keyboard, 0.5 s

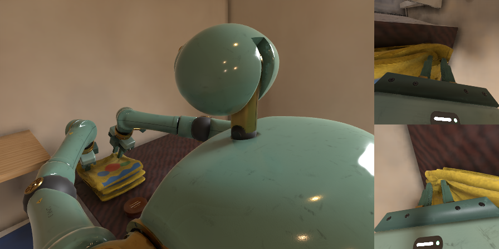R -327 415 822, -43 84 33, 66 54 -52, 22. L -422 413 730, -32 84 44, -49 -54 68, 22. Base. Camera 487, -2 35 94, 100 6 0

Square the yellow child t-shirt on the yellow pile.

R> a5 r1 w5 i1 j1 L> a5 r1 w5 i1 j1
